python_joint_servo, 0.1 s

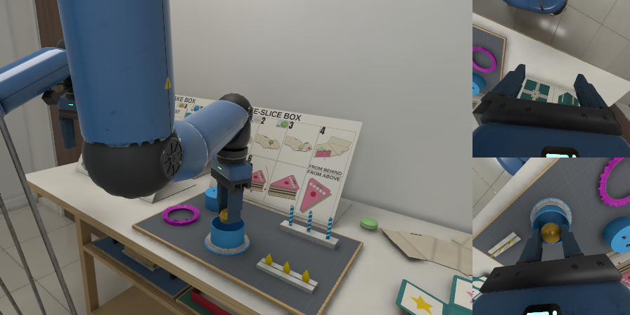R joints -5 -3 100 0 -96 42, 414 -187 89, 0 0 -100, 61 79 0, 37. L joints -1 -5 119 0 -114 1, 393 211 187, 0 0 -100, 0 100 0, 94. Torso joints 816. Base. Camera -149 -434 413, 88 37 -30, 40 -92 4
right.servo_j([-0.085, -0.060, 1.739, 0.003, -1.678, 0.740])
right.gripper.move(0.037)
left.servo_j([-0.015, -0.082, 2.071, -0.001, -1.989, 0.013])
left.gripper.move(0.094)
torso.move(0.816)
base.move(0.000, 0.000, 0.000)

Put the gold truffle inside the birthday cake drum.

right.servo_j([-0.085, -0.059, 1.707, 0.003, -1.646, 0.740])
right.gripper.move(0.035)
